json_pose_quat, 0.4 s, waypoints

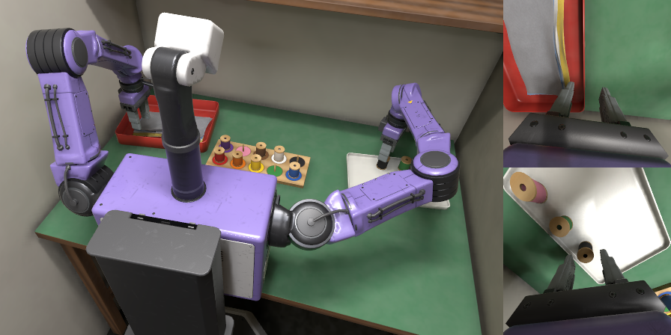R 544 -474 871, 0 1 -100, -91 41 0, 48. L 468 314 927, 0 -1 -100, -99 12 0, 48. Base. Camera -422 -210 1699, 69 12 -71, 19 -98 2
{"right": {"position": [0.544, -0.474, 0.871], "rotation": [0.001, -0.541, 0.841, 0.002], "gripper": 0.048}, "left": {"position": [0.468, 0.314, 0.927], "rotation": [0.002, 0.665, -0.747, 0.002], "gripper": 0.048}, "base": [0.000, 0.000, 0.000]}

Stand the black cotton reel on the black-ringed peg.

{"right": {"position": [0.547, -0.474, 0.833], "rotation": [0.001, -0.541, 0.841, 0.000]}}
